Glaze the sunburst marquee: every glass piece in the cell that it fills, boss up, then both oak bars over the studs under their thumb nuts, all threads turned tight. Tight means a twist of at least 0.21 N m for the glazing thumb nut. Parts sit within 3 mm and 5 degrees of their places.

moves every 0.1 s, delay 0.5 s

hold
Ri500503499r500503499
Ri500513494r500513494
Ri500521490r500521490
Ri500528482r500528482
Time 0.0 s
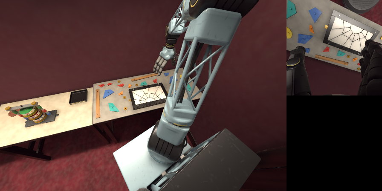C553 R546642434500600500417500444152t500408676i530590678m500590678r470590678e545512335 E466552

Ri500521485r500521485
Ri500512490r500512490
hold
Ri500508494r500508494
Ri500507494r500507494
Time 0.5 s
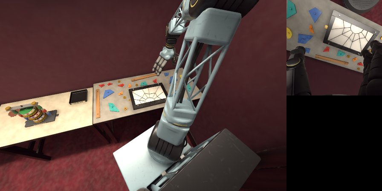C553 R546642434500600500417500444152t500408676i530611668m500590678r470611668e545512335 E466552

R494501498t500504500m500497500
R485502494t500507500m500493500
R472504488500499500500t500510500m500490500
R460506483500498500500t500511500m500489500
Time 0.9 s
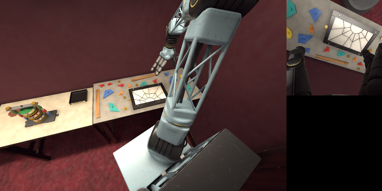C553 R546642434500600500417500444152t500407676i530619662m500590678r470619662e545512335 E466552

R452507480t500510499m500490499
R449507479500498500500t500508499m500489499
R448507478t500507499m500490499
R448508479499498500500t500506500m500489500
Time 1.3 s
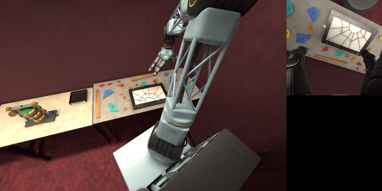C553 R539643431500600500418500443146t500414676i530625657m500583679r470625657e542511333 E466552

R448508479t500507500m500489500
R449508479500498501500t500507500m500488500
R449507478500498501500t500508500m500488500
R448507478500498501500t500509500m500488500
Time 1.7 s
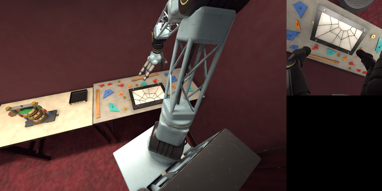C553 R517647422501600501419501441122t500424676i530625657m500570678r470625657e535509330 E466552

R448508479t500509500m500488498
R449508479499498501500t500509500m500488492
R449507479499498501500t500509500m500488488
R451507480500498500500t500510500m500489485
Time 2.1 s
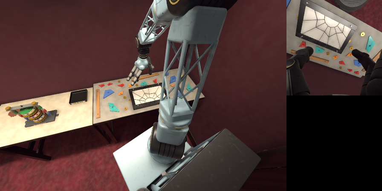C553 R495650413501600501421501439101t500432676i530625657m500556678r470625657e528508329 E466552

R459506483t500510500m500490489
R470504488500499501500t500509497m500490494
R483503493t500510492m500490498
Rt500511487m500490499
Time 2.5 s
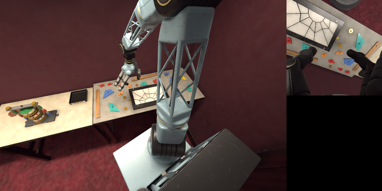C553 R472653403500600500422500437076t500441676i530625657m500541671r470625657e521509330 E466552

R499500500t500511484m500495500
Rt500511488m500495500
Rt500509493
Rt500507498m500497500
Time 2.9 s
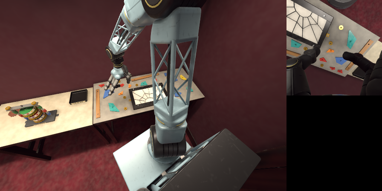C553 R458656398500600500423501436053t500452674i530625657m500528660r470625657e517510332 E466552

Rt500506500
Rt500505501
Rt500506501
Rt500505500
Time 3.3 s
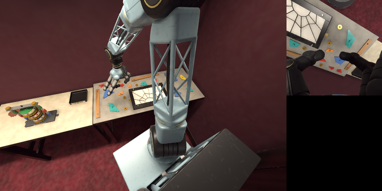C553 R458656398500600500423500436032t500466658i530625657m500522660r470625657e517510332 E466552

Rt500505500
Rt500501499m500497499 B500500498
Rt500499500m500499500 B502500489
Rt500499500 B505500475
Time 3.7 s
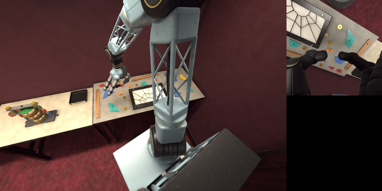C553 R458656398500600500423500436024t500472658i530625657m500520660r470625657e517510332 E466552

R501500501t500502500m500502500 B508500460
Rm500501500 B510500449
R502500501 B512499440
B513499435
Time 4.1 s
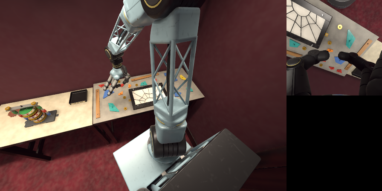C552 R458655398500600500423500436020t500476658i530625657m500519660r470625657e517510333 E466552

Rt500501500 B513499434
B513499435
B512499440
B510499448
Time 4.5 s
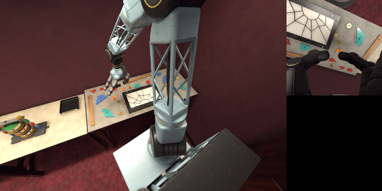C552 R458655398500600500423500436020t500477658i530625657m500520660r470625657e517510332 E466552

B508500459
B506500473
R499500499 B503500487
R498500499
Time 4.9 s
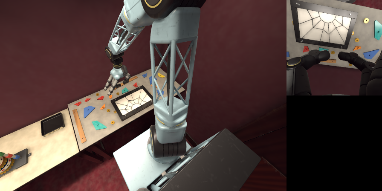C553 R459656398500600500423500436019t500478658i530625657m500520660r470625657e517510332 E466552

hold
hold
hold
E504500
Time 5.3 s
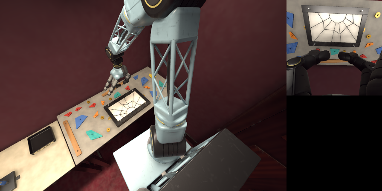C553 R458656398500600500423500436019t500478658i530625657m500520660r470625657e517510332 E466552

E520499
E538497
E544497
E532498
hold
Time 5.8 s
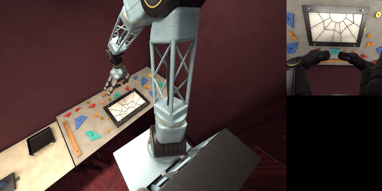C553 R458656398500600500423500436019t500478658i530625657m500520660r470625657e517510332 E466552

hold
hold
hold
hold
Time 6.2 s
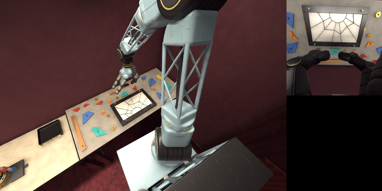C552 R482656402500600500415500447019t500478658i530625657m500520660r470625657e531510329 E474552

hold
R500501500
R500506500e500506500
R500514500e500514500
R500520500e500520500
R500522500e500521501
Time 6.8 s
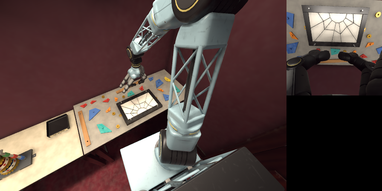C552 R488656402500600500413500450019t500478658i530625657m500520660r470625657e534510328 E476552

R500520500e500520500
R500514500e500516497
hold
hold
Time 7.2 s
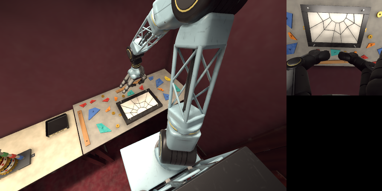C552 R488656402500600500413500450019t500478658i530625657m500520660r470625657e534511328 E476552

hold
hold
hold
R491495499
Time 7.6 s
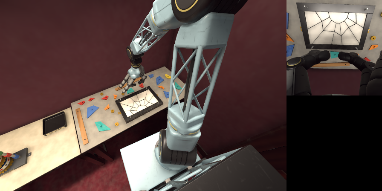C552 R488656402500600500413500450019t500478658i530625657m500520660r470625657e534510328 E476552

R480492499
R464495498500501500500
R452500498
R445505499500501500500
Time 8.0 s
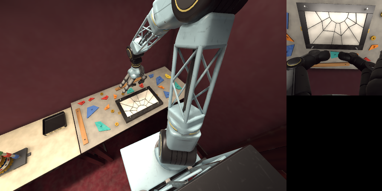C552 R488656402500600500413500450019t500478658i530625657m500520660r470625657e534510328 E476552

R443508497500501500500
R444509497500501500500
R444510497500501501500
R444512498500502501500
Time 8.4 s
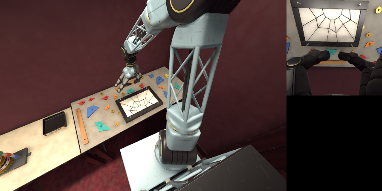C552 R473654402500600500413500451019t500478658i530625657m500520660r470625657e529512331 E476552

R444513498
R444514497
R445515497500501501500
R445516498
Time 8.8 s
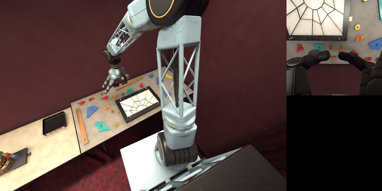C552 R449658400500600500412500453019t500478658i530625657m500520660r470625657e518518340 E476552

R446517498501501501500
R446518497501501501500
R446519497501501501500
R447521498501501501500
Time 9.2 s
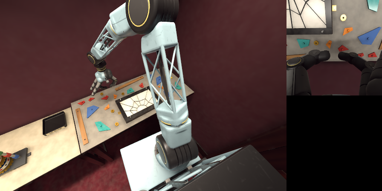C552 R424664399500600499411500455019t500478658i530625657m500520660r470625657e503526349 E476552

R447522498500501501500
R448523498500501501500
R449526498501501501500
R451529498501501501500
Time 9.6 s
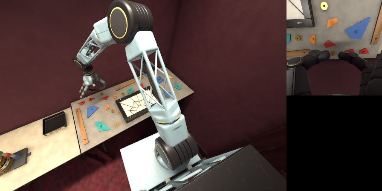C552 R400672398500600499410500457019t500478658i530625657m500520660r470625657e486538355 E476552

R453531498501501501500
R457535499
R463538499
R476535499
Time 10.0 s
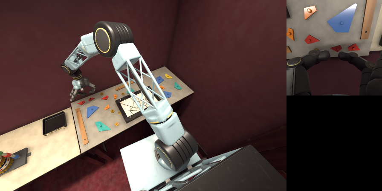C552 R377682397500600499409500458019t500478658i530625657m500520660r470625657e469554358 E476552

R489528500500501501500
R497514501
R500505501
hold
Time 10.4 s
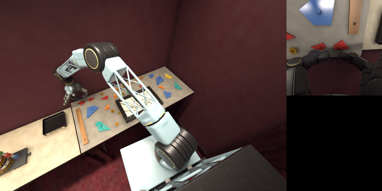C552 R358697396500600499409500459019t500478658i530625657m500520660r470625657e453573359 E476552

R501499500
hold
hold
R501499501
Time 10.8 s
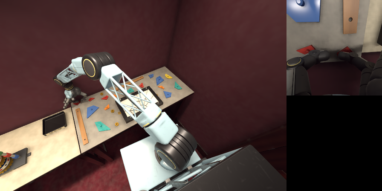C552 R355705396500600499408500460019t500478658i530625657m500520660r470625657e449579359 E476552

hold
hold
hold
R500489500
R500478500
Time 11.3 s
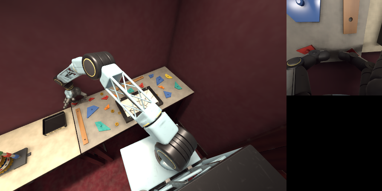C552 R355705396500600499408499460019t500478658i530625657m500520660r470625657e450579359 E476552

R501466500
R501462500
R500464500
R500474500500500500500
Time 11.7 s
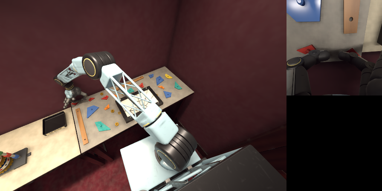C552 R355705396500600499408499460019t500478658i530625657m500520660r470625657e450578359 E476552

R500487500
R500496500
hold
hold
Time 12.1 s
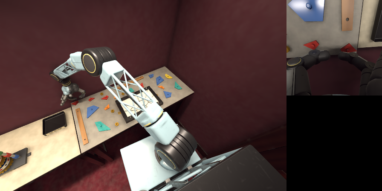C552 R355690396499600499408499460019t500478658i530625657m500520660r470625657e453570357 E476552

hold
hold
R496498500502493501500
R490497500504485502500
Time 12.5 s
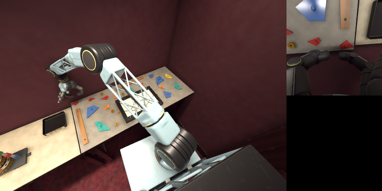C552 R355685396499600499408499460019t500478658i530625657m500520660r470625657e454568357 E476552

R482505499507472505500
R474518499509461508500
R473533499509458510500e502518515
R476541499507462510500
R486539500504477507500
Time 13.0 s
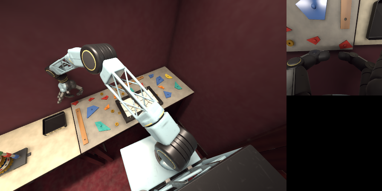C552 R353684396498600502413499450019t500478658i530625657m500520660r470625657e454568356 E476552

R495531500
R498520503
R500511505
hold
